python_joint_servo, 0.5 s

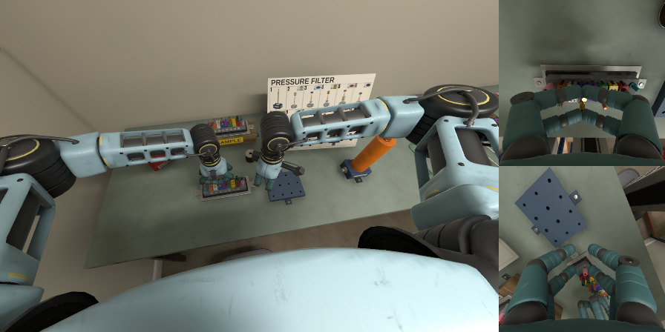R joints 87 45 -100 126 -99 81 118, 353 -117 137, -1 0 -100, -82 58 0, 17, tips 19 -17 131, 19 16 131, -19 17 131, -19 -17 131. L joints 82 24 -105 100 -101 73 -13, 420 47 70, 0 0 -100, -1 -100 0, 0, tips 19 6 109, 19 -7 109, -19 -6 109, -19 7 108. Torso joints 798. Base. Head -11 58. Camera 122 -14 623, 51 -10 -85, -19 -98 0
right.servo_j([1.516, 0.782, -1.753, 2.204, -1.732, 1.419, 2.055])
right.gripper.move(0.017)
right.move_thumb(0.019, -0.017, 0.131)
right.move_index(0.019, 0.016, 0.131)
right.move_middle(-0.019, 0.017, 0.131)
right.move_ring(-0.019, -0.017, 0.131)
left.servo_j([1.433, 0.426, -1.832, 1.737, -1.757, 1.281, -0.230])
left.gripper.move(0.000)
left.move_thumb(0.019, 0.006, 0.109)
left.move_index(0.019, -0.007, 0.109)
left.move_middle(-0.019, -0.006, 0.109)
left.move_ring(-0.019, 0.007, 0.108)
torso.move(0.798)
base.move(0.000, 0.000, 0.000)
head.move(-0.190, 1.016)

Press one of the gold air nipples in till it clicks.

right.servo_j([1.516, 0.781, -1.753, 2.199, -1.730, 1.418, 2.051])
right.move_thumb(0.019, -0.016, 0.131)
right.move_middle(-0.019, 0.016, 0.131)
right.move_ring(-0.019, -0.016, 0.131)
left.servo_j([1.419, 0.420, -1.840, 1.719, -1.766, 1.269, -0.237])
left.gripper.move(0.001)
left.move_thumb(0.019, 0.005, 0.108)
left.move_index(0.019, -0.006, 0.108)
left.move_middle(-0.019, -0.005, 0.108)
left.move_ring(-0.019, 0.006, 0.108)
